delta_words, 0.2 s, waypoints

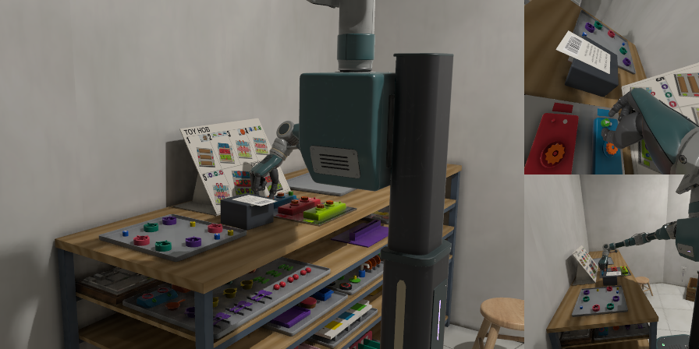R 9 436 1808, 1 100 0, -88 0 -48, 15, tips 15 26 124, 15 67 126, 6 44 74, -10 40 66, -22 39 60. Base. Camera 484, 0 20 98, 100 0 0

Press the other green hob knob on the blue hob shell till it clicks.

R right 6 up 11 away 3 close 1t500500500i500499500m500500500r500500500l500500500 B500500500
